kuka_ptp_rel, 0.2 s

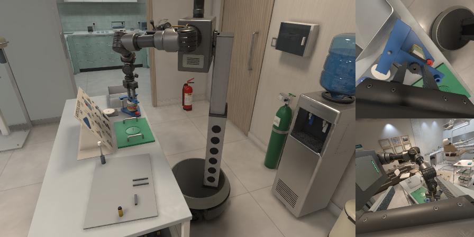R joints 33 60 -10 116 -54 47 -111, 434 -244 514, -2 100 -7, 100 2 -2, 110. L joints 87 -5 -123 76 -57 4 -121, 513 9 134, 0 0 -100, -91 42 0, 38. Torso joints 894. Base. Camera -125 1345 749, 19 -85 -48, -98 -22 0

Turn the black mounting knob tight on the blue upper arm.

R: PTP_REL {A1 -0.05, A2 0.05, A3 0.01, A4 -0.07, A5 0.00, A6 0.09, A7 -0.08}
L: PTP_REL {A1 -2.29, A2 0.98, A3 4.68, A4 -1.31, A5 -4.29, A6 -2.74, A7 19.87}
